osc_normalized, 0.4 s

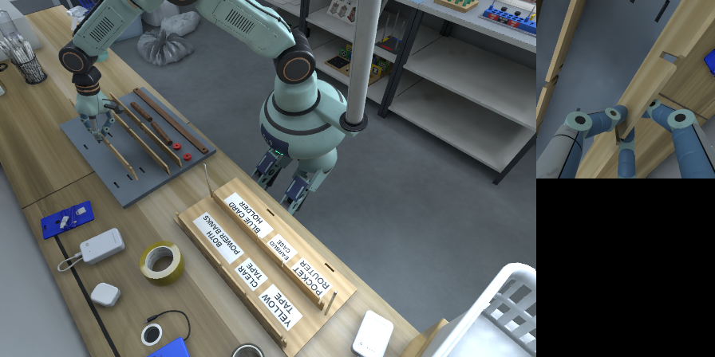R 508 -294 115, 18 1 -98, 98 3 18, 10, tips 0 -6 145, 14 10 147, -13 10 147. Base. Camera 604 620 810, -41 -47 -78, -75 66 0

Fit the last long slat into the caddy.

[-0.531, 0.209, 0.194, 0.000, 0.000, 0.000, 1.00, 0.000, 0.000, 0.000, 0.000, 0.000, 0.000, 0.000, 0.000, 0.000, 0.000, 0.000, 0.000]
